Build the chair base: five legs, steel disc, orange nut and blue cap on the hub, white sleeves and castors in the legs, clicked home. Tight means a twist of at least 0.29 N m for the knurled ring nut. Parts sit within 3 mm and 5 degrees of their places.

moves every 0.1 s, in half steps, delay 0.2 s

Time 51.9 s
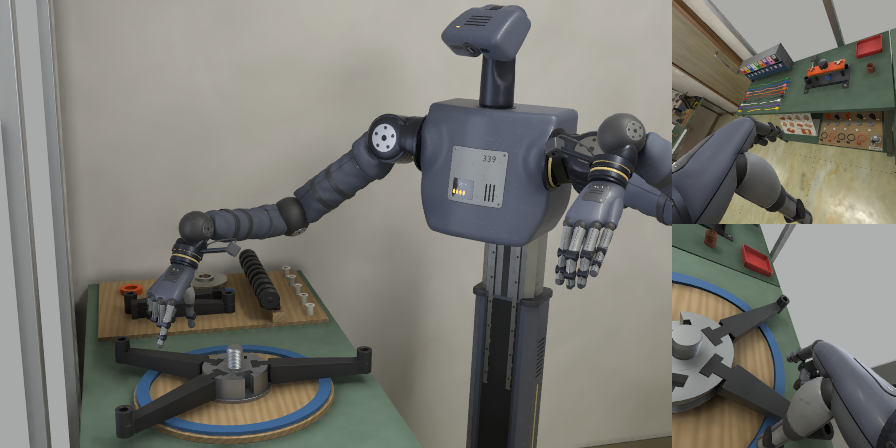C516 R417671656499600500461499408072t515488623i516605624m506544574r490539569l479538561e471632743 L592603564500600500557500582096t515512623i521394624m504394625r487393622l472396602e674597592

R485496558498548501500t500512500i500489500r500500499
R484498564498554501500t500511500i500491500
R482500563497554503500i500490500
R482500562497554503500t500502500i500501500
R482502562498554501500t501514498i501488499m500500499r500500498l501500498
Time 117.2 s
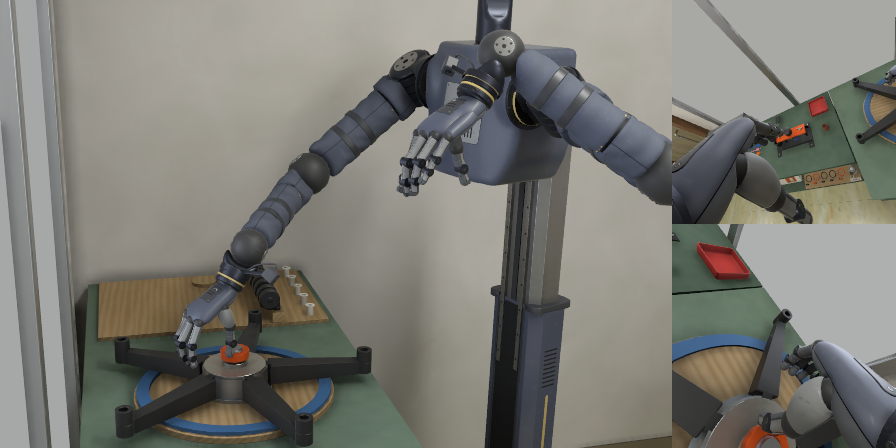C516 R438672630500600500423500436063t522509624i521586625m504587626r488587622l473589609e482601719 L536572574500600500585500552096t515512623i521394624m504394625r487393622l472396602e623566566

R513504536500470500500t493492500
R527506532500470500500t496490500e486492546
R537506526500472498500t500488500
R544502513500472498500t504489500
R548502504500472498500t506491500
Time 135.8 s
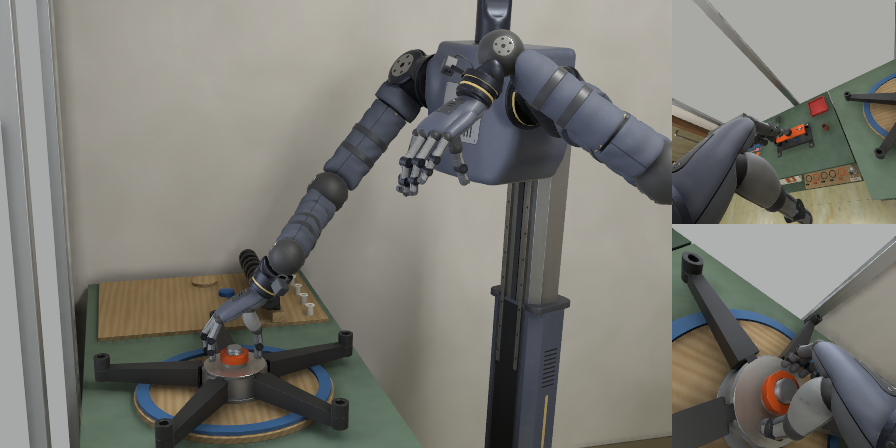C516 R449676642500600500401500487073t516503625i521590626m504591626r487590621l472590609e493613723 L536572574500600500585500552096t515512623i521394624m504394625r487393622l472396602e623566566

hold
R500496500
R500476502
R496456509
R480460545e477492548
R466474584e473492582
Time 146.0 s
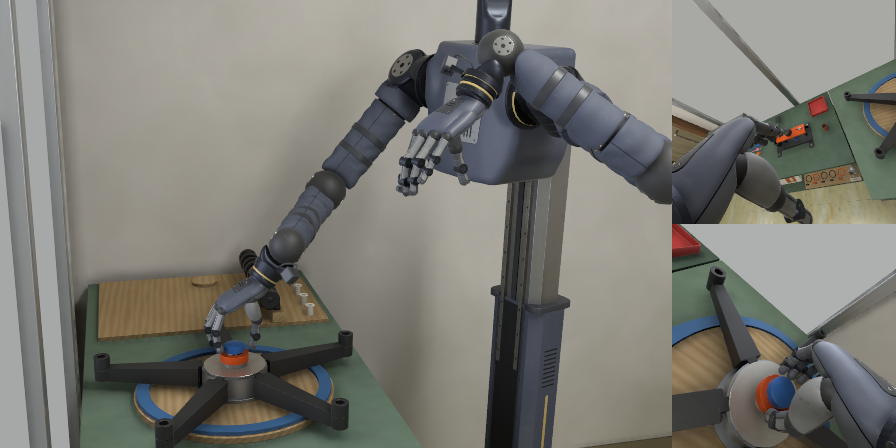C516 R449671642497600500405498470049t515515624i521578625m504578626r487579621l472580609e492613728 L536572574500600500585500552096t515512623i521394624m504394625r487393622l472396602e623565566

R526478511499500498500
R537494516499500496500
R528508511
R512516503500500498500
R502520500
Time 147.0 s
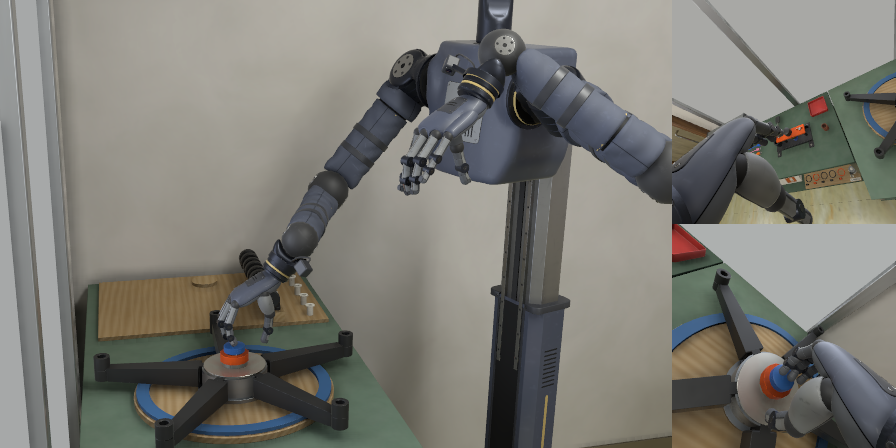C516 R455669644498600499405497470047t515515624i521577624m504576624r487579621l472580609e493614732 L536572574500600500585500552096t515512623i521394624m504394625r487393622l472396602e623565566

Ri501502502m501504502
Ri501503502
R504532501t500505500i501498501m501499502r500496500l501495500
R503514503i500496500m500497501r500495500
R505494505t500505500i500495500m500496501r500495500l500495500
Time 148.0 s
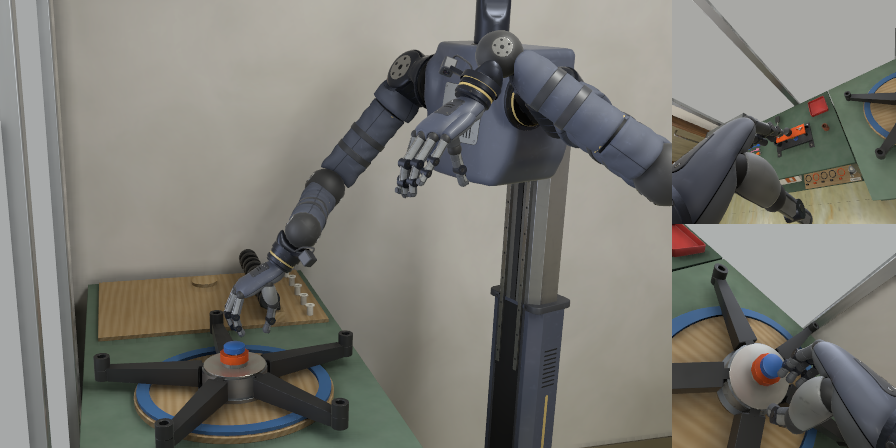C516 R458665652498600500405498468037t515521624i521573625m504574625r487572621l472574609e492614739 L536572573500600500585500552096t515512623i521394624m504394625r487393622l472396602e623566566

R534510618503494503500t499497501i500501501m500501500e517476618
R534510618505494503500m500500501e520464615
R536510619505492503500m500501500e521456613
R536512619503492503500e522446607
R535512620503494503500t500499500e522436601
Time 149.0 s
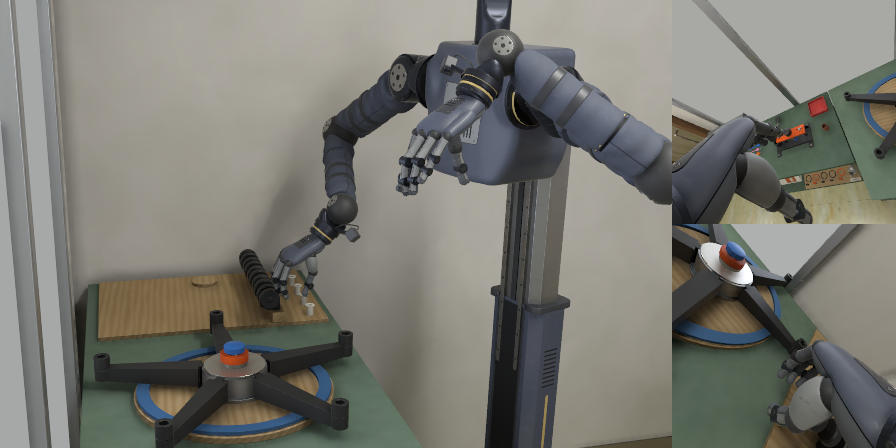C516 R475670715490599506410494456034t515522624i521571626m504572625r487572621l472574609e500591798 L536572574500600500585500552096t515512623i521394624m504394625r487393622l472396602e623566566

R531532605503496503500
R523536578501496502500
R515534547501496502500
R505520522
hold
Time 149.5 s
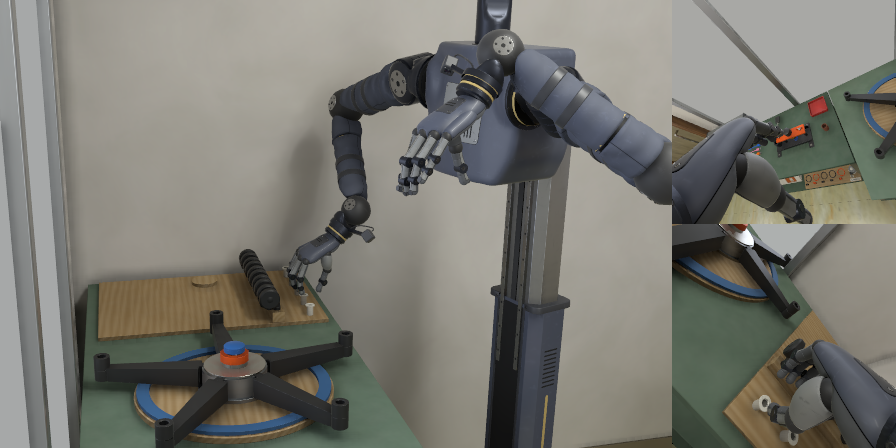C516 R483679745486599508413492451034t515522624i521571626m504572625r487572621l472574609e504575809 L536572574500600500585500552096t515512623i521394624m504394625r487393622l472396602e623566566

R500500500
hold
R500502500
R499516498500502500500
R497532495
R499538498
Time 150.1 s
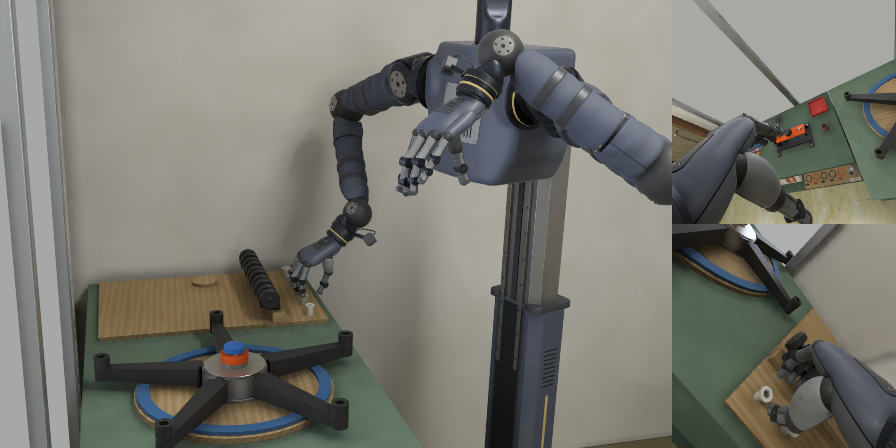C516 R483681746486599508414492450034t515522624i521571626m504572625r487572621l472574609e504575809 L536572574500600500585500552096t515512623i521394624m504394625r487393622l472396602e623566566

R498536500
R500530500
R500522500
hold
hold
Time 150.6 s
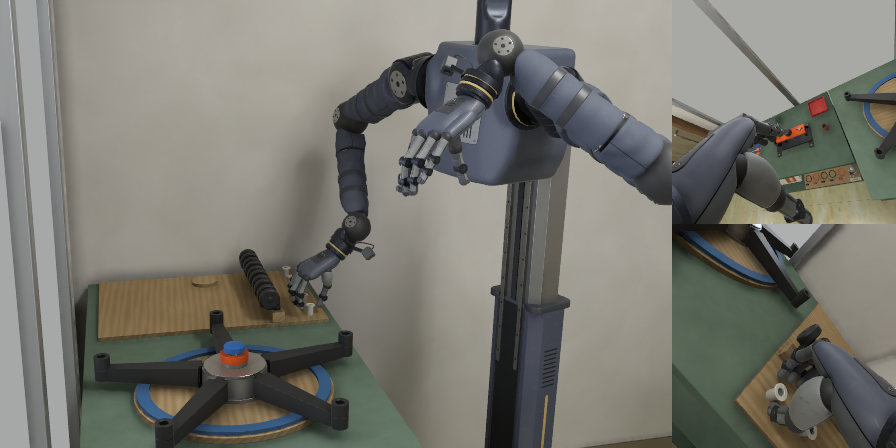C516 R483689746486599508413492451034t515522624i521571626m504572625r487572621l472574609e507583807 L536572574500600500585500552096t515512623i521394624m504394625r487393622l472396602e623566566

R500500498
hold
Rt500504500i500494500m500497501r500496500l500496500
Rt500505500m500496501r500495500l500495500
Rt500505500i500493499m500495500r500495500l500495500
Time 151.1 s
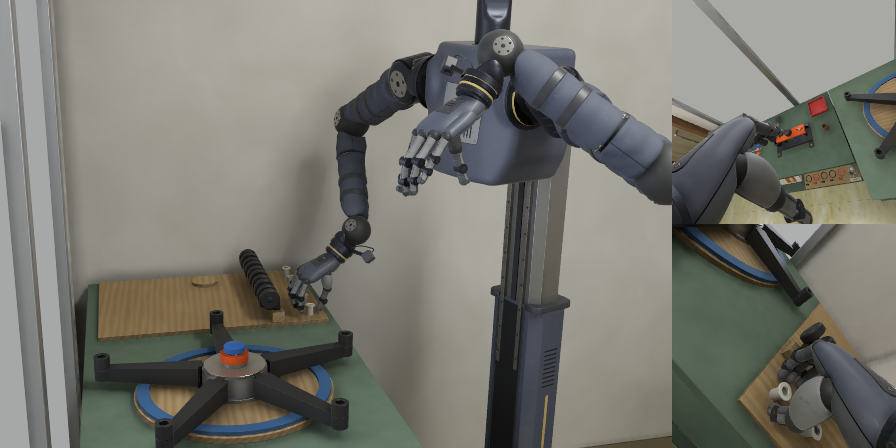C516 R483691746486599508413492451034t515522624i521571626m504572625r487572621l472574609e507584807 L536572574500600500585500552096t515512623i521394624m504394625r487393622l472396602e623566566

Rt500504500i500493500m500494500r500495500l501495500
Rt500504500m500494500r500495500l501495500
Rt500504500i500495500m500495500r500495500l500495500
Rt500504500i500493500m500494500r500495500l500495500
Rt500504500i500494500m500494500r500495500l500495500
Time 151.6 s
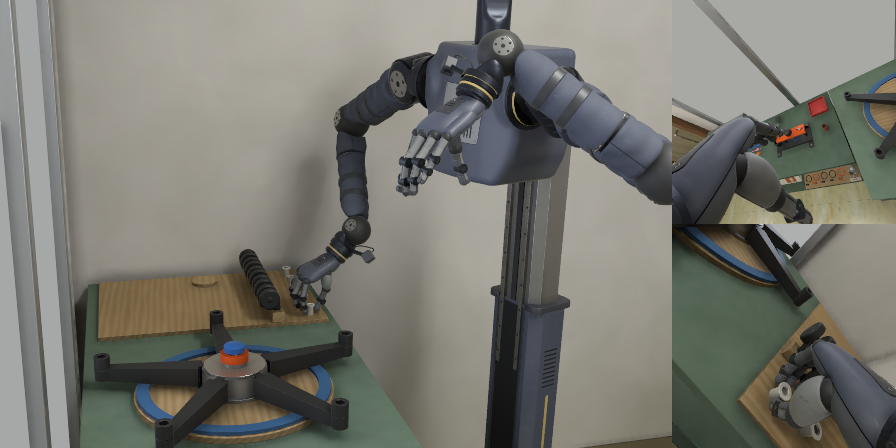C516 R483691746486599508413492451019t515529624i521561626m504564626r487564621l473567609e507584807 L536572574500600500585500552096t515512623i521394624m504394625r487393622l472396602e623566566

Rt500504500i500493500m500494500r500495500l500495500
Rt500500499i500499499r500495500l500495500
Rt500507498i500495498m500499499r500492500l500492500
Rt501513496i499493497m500498498r500494500
R502496500t501517495i499491497m500497498
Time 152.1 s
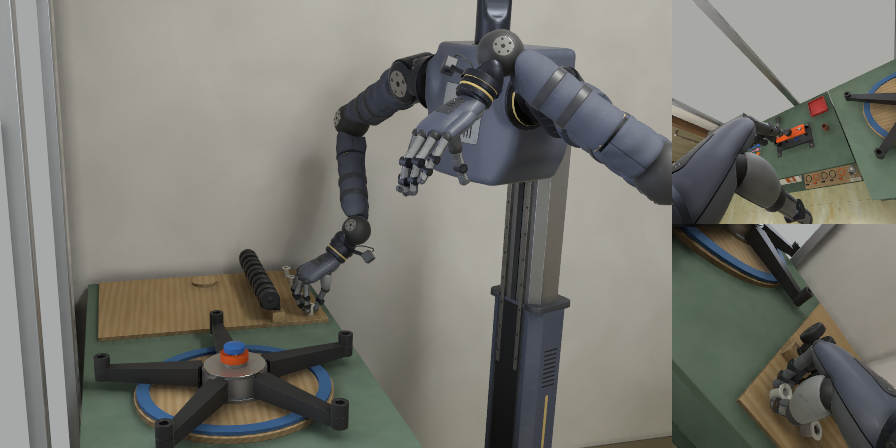C516 R483691746486599508413492451011t515531625i521556627m504558626r487557622l472559609e507584807 L536572574500600500585500552096t515512623i521394624m504394625r487393622l472396602e623566566

R502478499t502515496m500496498
R502458490t501511497i499493498m500495498r500499500l500499500
R513454456t500507498i500496498m501494497
R525456418e497524487
R533460395e499552471
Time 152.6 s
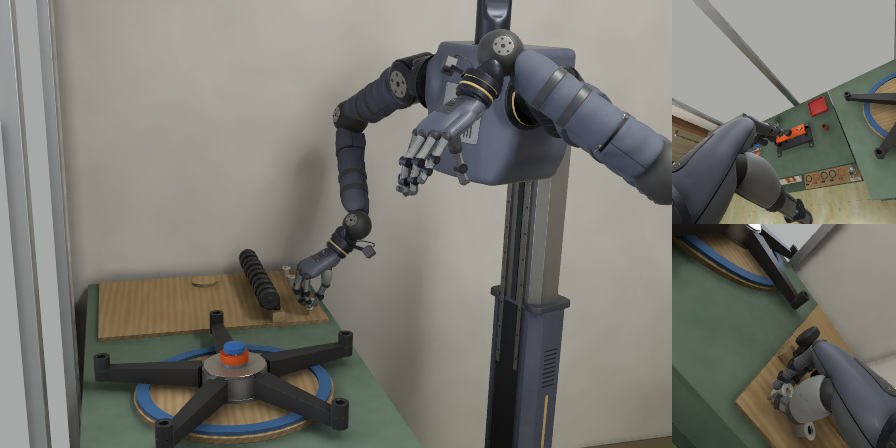C516 R483688745486599508413492451005t516536624i521553625m504559626r487550622l472552609e506581808 L536572574500600500585500552096t515512623i521394624m504394625r487393622l472396602e623566566

R535462387t500509498i499496499
R537466386t500509497
R536466385t500510497
R536470383m500494497e515590423
R536474383i500495498m500493497e515588411
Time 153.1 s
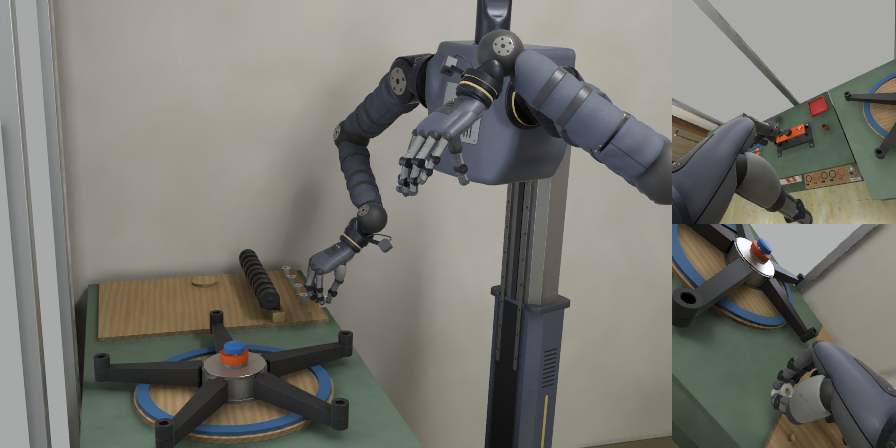C516 R491676721486599508413492451006t515535624i521552625m504559626r487550622l472552609e508596799 L536572574500600500585500552096t515512623i521394624m504394625r487393622l472396602e623566566

R536482383500498500500e519582402
R534492391t500511497e523570401
R527508420e520548422
R517520451e515528450
R507516479t500511496
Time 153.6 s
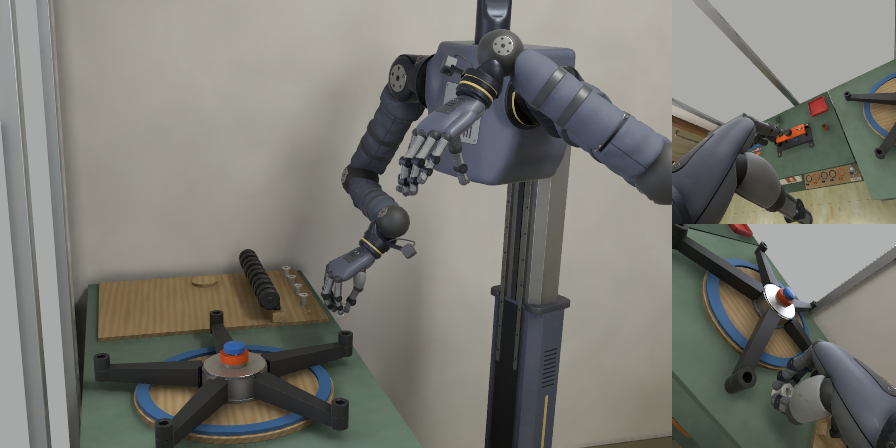C516 R502670690486599508414492450005t515535624i521552625m504558625r487550622l472552609e514618775 L536572574500600500585500552096t515512623i521394624m504394625r487393622l472396602e623566566

R501506494
Rt500512496i499495498m501492497
hold
hold
R500506498506500501500
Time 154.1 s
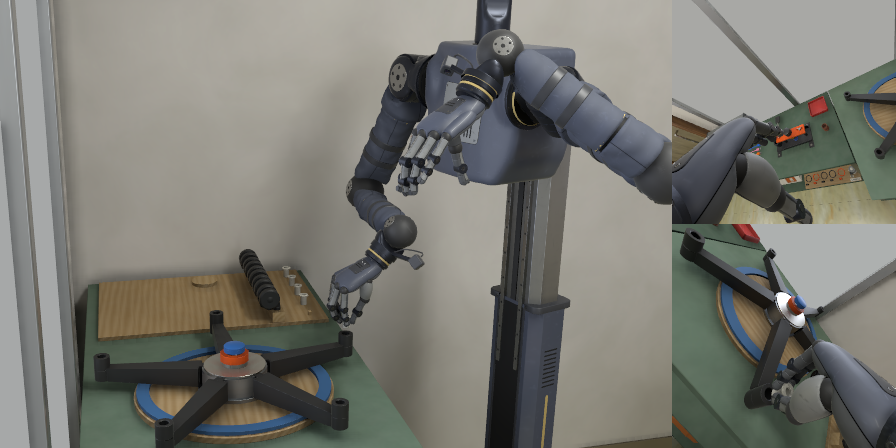C516 R505672680486599508414492450005t515535624i521552625m504559626r487550622l472552609e516622768 L536572574500600500585500552096t515512623i521394624m504394625r487393622l472396602e623566566

R500514494512500503500
R500514494510500502500
R501512496506500501500
R500512498
R500512500
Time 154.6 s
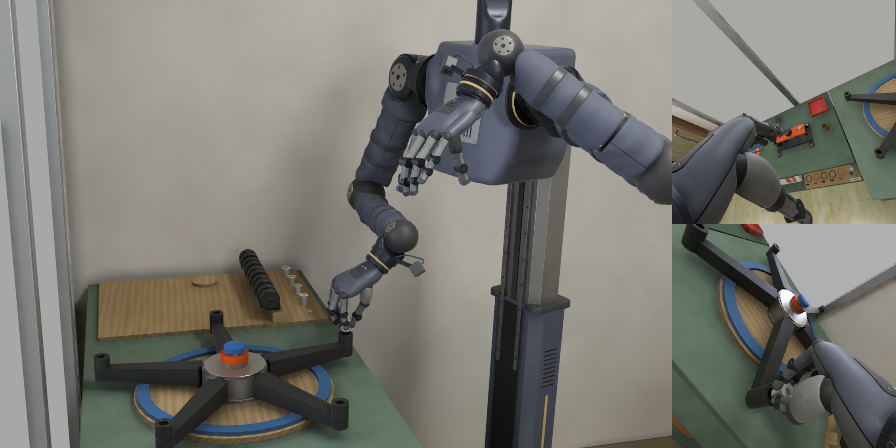C516 R505675679484598514414493450005t515535624i521552625m504559626r487550622l472552609e517624765 L536572574500600500585500552096t515512623i521394624m504394625r487393622l472396602e623566566

hold
hold
hold
Rt500506498i500498499m500496498
Rt500501500i500500501m500499500
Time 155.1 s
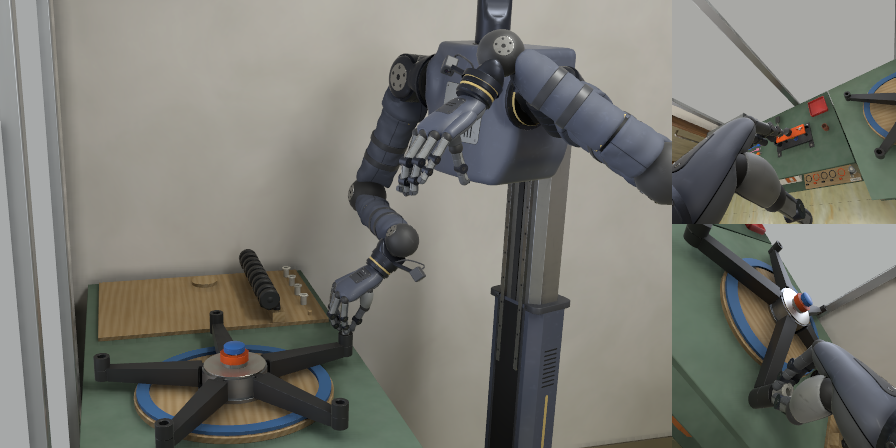C516 R505676679484598515414493450005t515535624i521552625m504559626r487550622l472552609e517624764 L536572574500600500585500552096t515512623i521394624m504394625r487393622l472396602e623566566

Rt500499500i500502500m500502500r500502500l500502500
Rt500497500i500503500m500503500r500503500l500503500
Rt500496499i500504499m500504499r500505500l500505500
Rt500492500i500513500m500507500r500512500l500508500
Rt500488500i500517500m500511499r500517500l500518500
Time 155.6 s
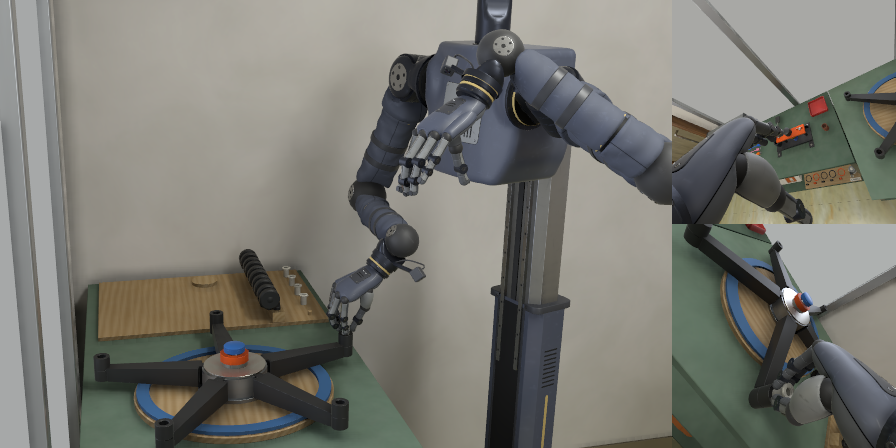C516 R505677679484598515414494450009t515533624i521553625m504561626r487551622l472553609e517624764 L536572574500600500585500552096t515512623i521394624m504394625r487393622l472396602e623566566

Rt500492501l500513500
Rr500511500l500510500
Rt500499500m500501500l500506500
Rr500503500
hold
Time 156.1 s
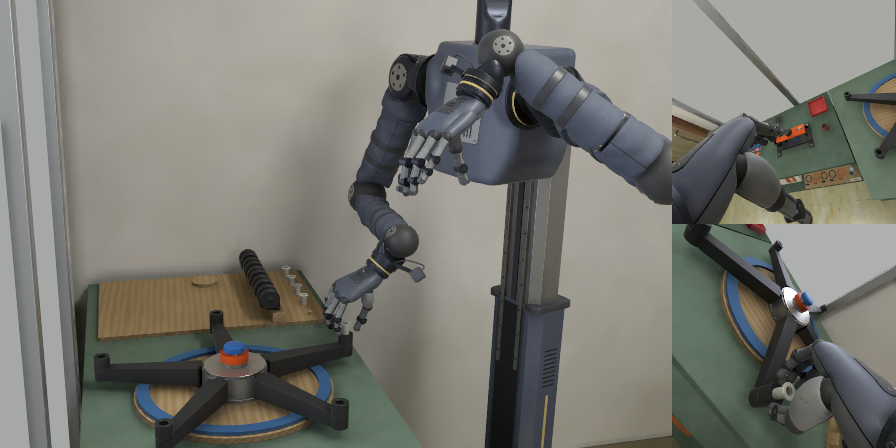C516 R505677679484598515414494450035t515522624i521571625m504573625r487570622l472570609e517624764 L536572574500600500585500552096t515512623i521394624m504394625r487393622l472396602e623566566

R500488500
R500468500
R505462505495500495500
R513474514487500486500
R517488521480500480500e490478549
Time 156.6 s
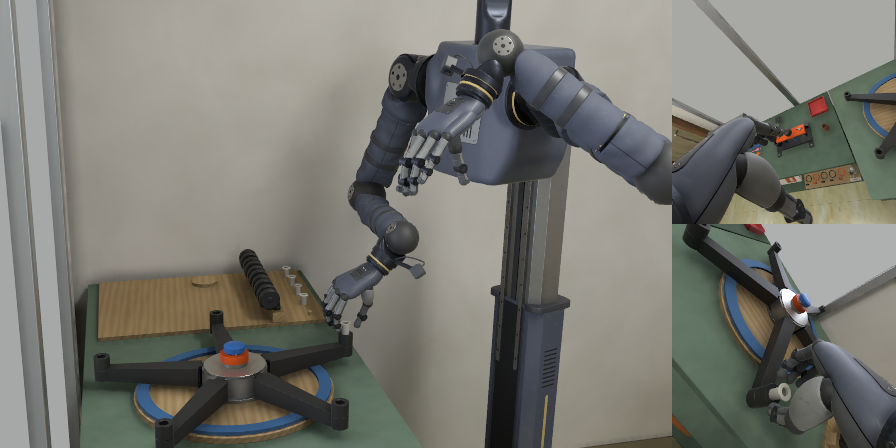C516 R505674679484598515414494450035t515522624i521572625m504572625r487573622l472575609e517624764 L536572574500600500585500552096t515512623i521394624m504394625r487393622l472396602e623566566

R519496521479500478500e491474551
R514504516486500484500
R506516508494500492500
R502524500
R502530500
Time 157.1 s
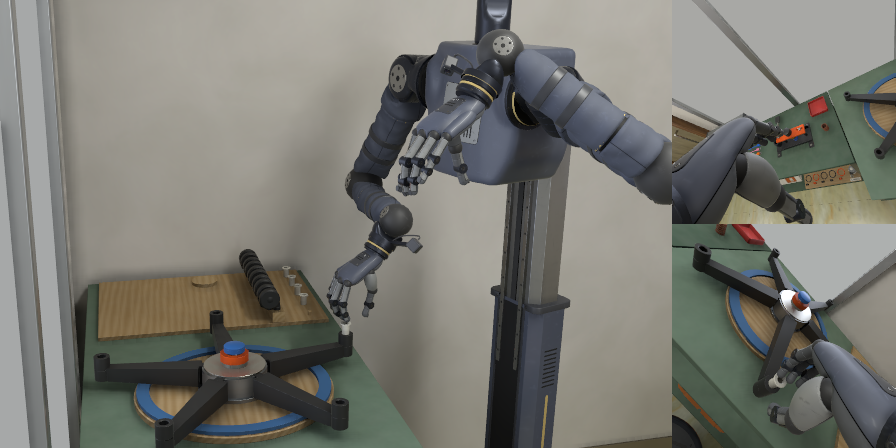C516 R510670683499600501413500450035t515522624i521572625m504572625r487573622l472575609e515619775 L536572574500600500585500552096t515512623i521394624m504394625r487393622l472396602e623566566

R503536503i500502501
R505542505i500503501m500503502
R505544505
R505544505i500504501
R505538505m500504502
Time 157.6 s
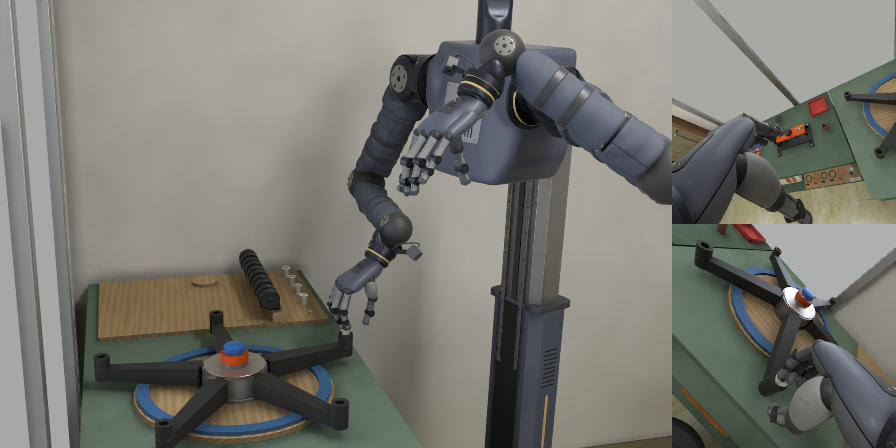C516 R510675683499600499413498450034t515522624i521570625m504570624r487573622l472575609e517619776 L536572574500600500585500552096t515512623i521394624m504394625r487393622l472396602e623566566

Ri500505502m501505503
Ri500506503m501506504
Rm501506504
R506536508i501507503m500507504
R504532507i501508502
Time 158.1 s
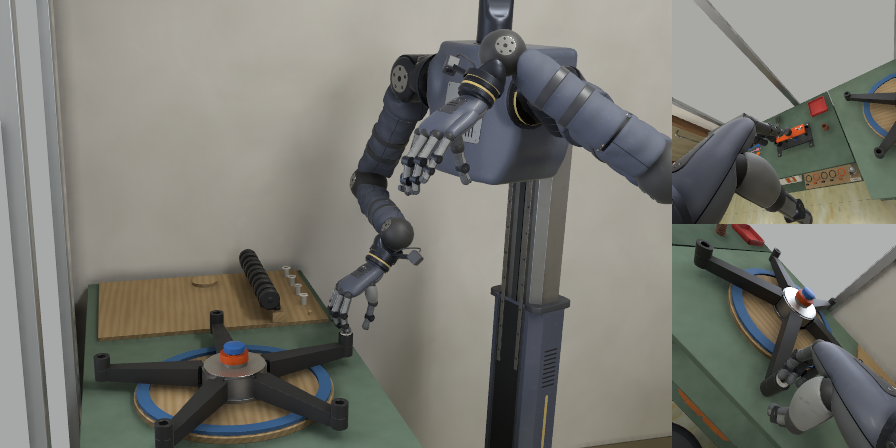C516 R510677683497600497413496451033t515522624i520569624m504570624r487573622l472575609e518619776 L537572574500600500585500552096t515512623i521394624m504394625r487393622l472396602e623566566

R503522505i501509502m500508503
R501512504i502508502e491498496
R498502501i502508501e489498495
R496492501m500506502e490498498
R496484499
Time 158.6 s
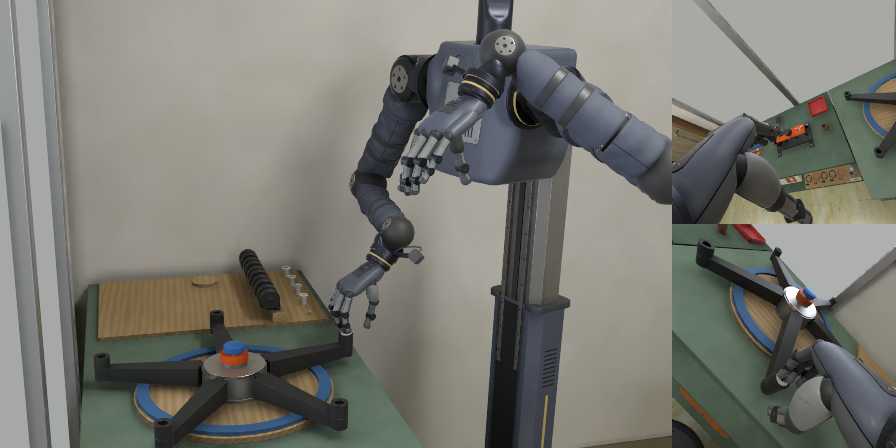C516 R510677683498600498413498450036t515522624i520572626m504573626r487573622l472575609e517619776 L536572574500600500585500552096t515512623i521394624m504394625r487393622l472396602e623566566

R498478500i499496499m500499499
R502476500i499494499m500495498
R502482500m500495498
hold
Ri500499500
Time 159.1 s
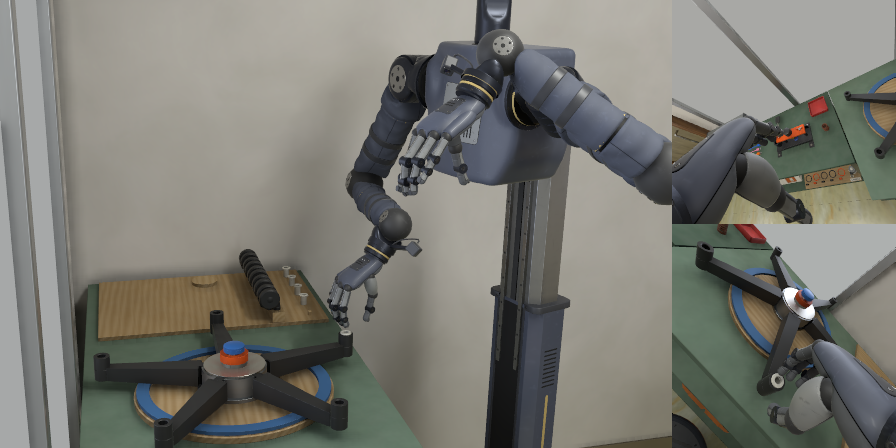C516 R510673683500600500413500450040t515522624i522576626m504577627r487573622l472575609e516619776 L536572574500600500585500552096t515512623i521394624m504394625r487393622l472396602e623566566

hold
hold
Re512502503
R500500500e539510508
Re560514509
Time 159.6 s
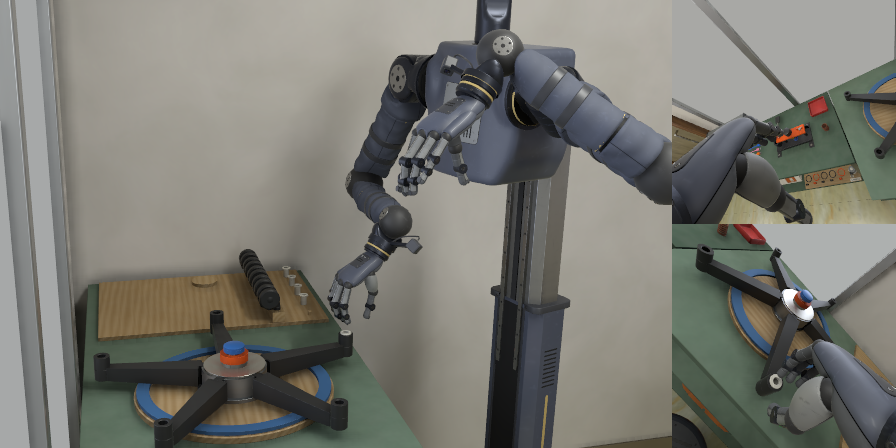C516 R510671683500600500413500450036t515522624i521573626m504573625r487573622l472575609e516619775 L536572574500600500585500552096t515512623i521394624m504394625r487393622l472396602e623566566

Re568514507
Re571514504
Re572512500
hold
Re518502501
